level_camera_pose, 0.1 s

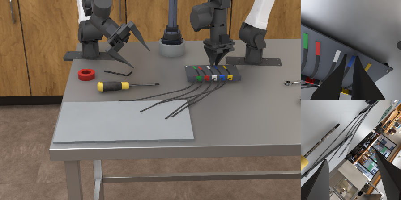R -43 673 1514, 70 47 -53, 69 -63 35, 75. L 214 734 1595, 7 98 -17, 94 0 35, 15. Camera 754, 0 48 88, 100 1 0
R489668628570547447569437535075 L554683649507598483594500535015

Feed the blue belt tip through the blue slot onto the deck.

L554683649506598483594500535015
